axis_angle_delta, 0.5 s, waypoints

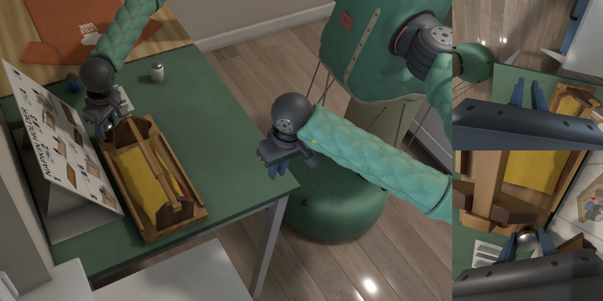R 956 -53 57, 0 0 -100, 82 58 0, 40. L 654 357 183, 1 -1 -100, 100 1 1, 16. Base. Camera 1145 902 1129, -34 -54 -77, -88 46 6

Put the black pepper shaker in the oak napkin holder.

right position: 0.0 0.0 -0.2; rotation: -0.37 0.93 0.02 0.4; gripper: 5.9
left position: 0.0 0.0 0.0
base: 0.0 0.0 0.0
